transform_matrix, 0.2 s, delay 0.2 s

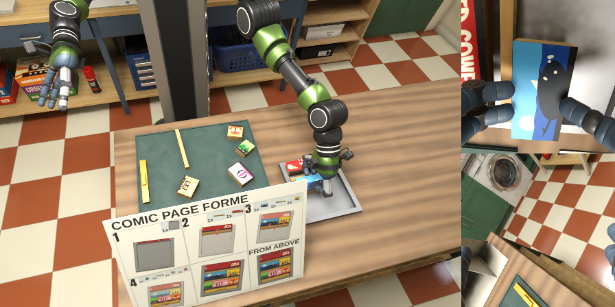R 472 -211 256, 81 -18 -56, -51 -69 -51, 126, tips 0 -75 146, 12 74 147, -12 74 147. L 552 490 45, 0 -1 -100, 96 26 0, 38, tips 0 27 129, 12 -28 131, -12 -28 131. Base. Camera 966 219 794, -56 2 -83, -2 100 4
right matrix: 0.298 -0.505 0.810 0.472 -0.697 -0.695 -0.177 -0.211 0.652 -0.512 -0.559 0.256; gripper: 0.126; thumb: 0.000 -0.075 0.146; index: 0.012 0.074 0.147; middle: -0.012 0.074 0.147
left matrix: -0.263 0.965 -0.001 0.552 0.965 0.262 -0.006 0.490 -0.006 -0.003 -1.000 0.045; gripper: 0.038; thumb: 0.000 0.027 0.129; index: 0.012 -0.028 0.131; middle: -0.012 -0.028 0.131
base: 0.000 0.000 0.000

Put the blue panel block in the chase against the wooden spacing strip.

right matrix: 0.298 -0.505 0.810 0.472 -0.697 -0.695 -0.177 -0.212 0.652 -0.512 -0.559 0.256
left matrix: -0.262 0.965 0.004 0.551 0.965 0.262 -0.003 0.490 -0.004 0.003 -1.000 0.028; gripper: 0.023; thumb: 0.000 0.016 0.124; index: 0.012 -0.019 0.128; middle: -0.012 -0.019 0.128
